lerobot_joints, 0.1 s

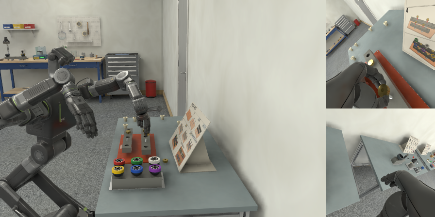R joints 133 71 -95 101 -103 96 -128, 474 -432 321, 0 0 -100, 88 -47 0, 96, tips 15 -12 123, 21 106 124, 4 106 125, -13 107 122, -28 104 102. L joints 115 6 -119 71 103 -107 157, 528 115 123, 0 1 -100, 20 -98 -1, 22, tips 16 -27 124, 24 -65 126, 6 -64 126, -10 -43 56, -22 -41 51. Torso joints 227. Base. Camera 1073 -1406 706, -27 93 -26, 96 28 -1
{"right_j1.pos": 133.0, "right_j2.pos": 71.2, "right_j3.pos": -95.3, "right_j4.pos": 101.0, "right_j5.pos": -103.5, "right_j6.pos": 96.0, "right_j7.pos": -127.5, "right_grip.pos": 100, "right_thumb_x.pos": 15.0, "right_thumb_y.pos": -12.0, "right_thumb_z.pos": 123.1, "right_index_x.pos": 21.1, "right_index_y.pos": 105.6, "right_index_z.pos": 124.2, "right_middle_x.pos": 4.0, "right_middle_y.pos": 106.3, "right_middle_z.pos": 125.3, "right_ring_x.pos": -12.5, "right_ring_y.pos": 106.7, "right_ring_z.pos": 121.6, "right_little_x.pos": -28.1, "right_little_y.pos": 104.4, "right_little_z.pos": 102.2, "left_j1.pos": 114.7, "left_j2.pos": 6.4, "left_j3.pos": -118.5, "left_j4.pos": 71.0, "left_j5.pos": 102.9, "left_j6.pos": -107.3, "left_j7.pos": 157.0, "left_grip.pos": 23, "left_thumb_x.pos": 15.6, "left_thumb_y.pos": -27.4, "left_thumb_z.pos": 124.0, "left_index_x.pos": 23.9, "left_index_y.pos": -64.7, "left_index_z.pos": 125.8, "left_middle_x.pos": 6.4, "left_middle_y.pos": -63.6, "left_middle_z.pos": 125.5, "left_ring_x.pos": -9.9, "left_ring_y.pos": -43.3, "left_ring_z.pos": 55.7, "left_little_x.pos": -21.8, "left_little_y.pos": -41.5, "left_little_z.pos": 50.9, "t1.pos": 227.2, "forward.pos": 0.0, "left.pos": 0.0, "turn_left.pos": 0.0}

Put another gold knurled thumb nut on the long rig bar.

{"right_j1.pos": 133.0, "right_j2.pos": 71.2, "right_j3.pos": -95.3, "right_j4.pos": 101.1, "right_j5.pos": -103.5, "right_j6.pos": 96.0, "right_j7.pos": -127.5, "right_grip.pos": 100, "right_thumb_x.pos": 14.9, "right_thumb_y.pos": -12.0, "right_thumb_z.pos": 123.1, "right_index_x.pos": 21.1, "right_index_y.pos": 105.6, "right_index_z.pos": 124.3, "right_middle_x.pos": 3.9, "right_middle_y.pos": 106.3, "right_middle_z.pos": 125.3, "right_ring_x.pos": -12.6, "right_ring_y.pos": 106.7, "right_ring_z.pos": 121.6, "right_little_x.pos": -28.2, "right_little_y.pos": 104.3, "right_little_z.pos": 102.2, "left_j1.pos": 113.2, "left_j2.pos": 5.0, "left_j3.pos": -118.0, "left_j4.pos": 68.1, "left_j5.pos": 104.5, "left_j6.pos": -108.3, "left_j7.pos": 159.9, "left_grip.pos": 7, "left_thumb_x.pos": 17.1, "left_thumb_y.pos": -45.2, "left_thumb_z.pos": 118.4, "left_index_x.pos": 22.5, "left_index_y.pos": -55.2, "left_index_z.pos": 123.0, "left_middle_x.pos": 6.2, "left_middle_y.pos": -57.3, "left_middle_z.pos": 123.0, "left_ring_x.pos": -10.0, "left_ring_y.pos": -42.7, "left_ring_z.pos": 55.9, "left_little_x.pos": -21.1, "left_little_y.pos": -40.7, "left_little_z.pos": 51.6, "t1.pos": 227.2, "forward.pos": 0.0, "left.pos": 0.0, "turn_left.pos": 0.0}
